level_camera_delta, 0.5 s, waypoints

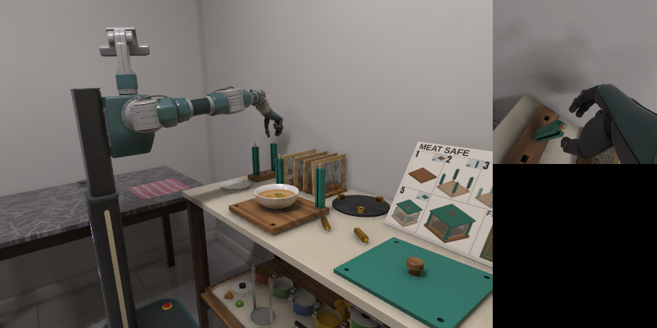R 127 250 1631, 0 100 -1, 83 1 56, 42, tips 15 18 125, 24 75 125, 6 75 126, -10 40 66, -21 39 59. Base. Camera 476, -1 24 97, 100 5 0

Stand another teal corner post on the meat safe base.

R503504502501500500501t499499500i500500500l500500500 B500500500
